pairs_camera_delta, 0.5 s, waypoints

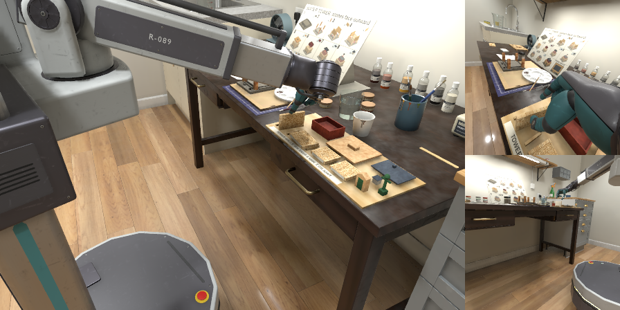R 192 -154 997, -30 52 80, 46 -65 60, 22, tips 15 17 122, 15 72 123, 6 36 87, -8 32 78, -18 33 71. Base. Camera 1267, -2 -84 -54

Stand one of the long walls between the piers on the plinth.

position x=-2 y=-3 z=+7 rotation rx=-10.9 ry=-12.7 rz=-30.3 grip=-12 thumb thumb_x=+0 thumb_y=+9 thumb_z=+0 index index_x=+0 index_y=-7 index_z=+0 middle middle_x=+0 middle_y=+0 middle_z=+0 ring ring_x=+0 ring_y=-1 ring_z=-1 little little_x=+0 little_y=+0 little_z=+0 | base forward=+0 left=+0 turn_left=+0.0
